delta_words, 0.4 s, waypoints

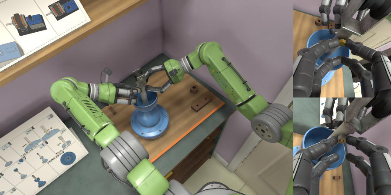R -74 628 496, -91 38 -17, -40 -65 65, 12, tips 18 -14 147, 18 14 146, -18 14 146, -18 -14 146. L -119 627 453, 84 50 22, 47 -44 -77, 6, tips 18 11 146, 18 -11 146, -18 -6 145, -18 3 145. Base. Camera 1786, -10 82 57, 99 12 0

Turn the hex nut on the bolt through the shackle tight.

R left 1 tipaway 0 close 10t500506497i500491497m500491497r500510497 L right 1 down 1 tipaway 0 close 6t500472483i501541471m500536473r500463471 B500500500
